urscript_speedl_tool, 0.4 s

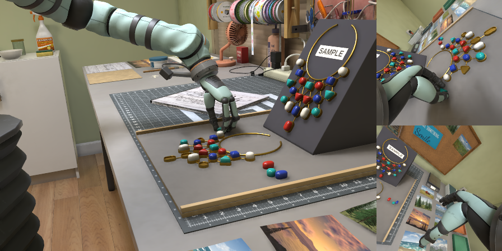R 23 -39 450, 0 100 0, 100 0 -10, 81, tips 13 -10 103, 18 89 104, 3 90 105. L 53 263 803, 0 100 0, -69 0 73, 12, tips 13 -27 105, 18 -51 106, 3 -52 105. Camera 286, -2 30 95, 100 7 0

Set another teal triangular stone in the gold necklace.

speedl(in_tool([0.000, 0.000, 0.000, 0.00, 0.00, 0.00]), a=5) # right
rq_move(0) # right
set_thumb([0.000, 0.000, 0.000]) # right
set_index([0.000, 0.000, 0.000]) # right
set_middle([0.000, 0.000, 0.000]) # right
speedl(in_tool([-0.001, 0.000, -0.001, 0.00, 0.00, 0.00]), a=5) # left
rq_move(255) # left
set_thumb([0.001, -0.005, -0.001]) # left
set_index([0.000, 0.006, 0.001]) # left
set_middle([0.000, 0.001, 0.001]) # left
